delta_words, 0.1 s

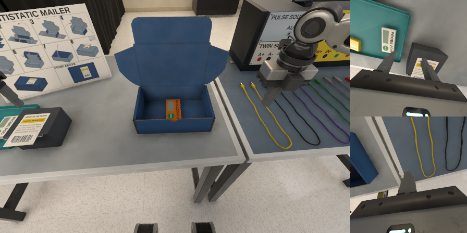R 275 313 324, 0 100 0, 100 0 2, 0. L -507 316 315, 0 100 0, 99 0 12, 68. Base. Head -1 50. Camera 435, 0 76 65, 100 0 0

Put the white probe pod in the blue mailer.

R right 0 L left 47 down 16 near 3 tipaway 0 B500500500 E500500
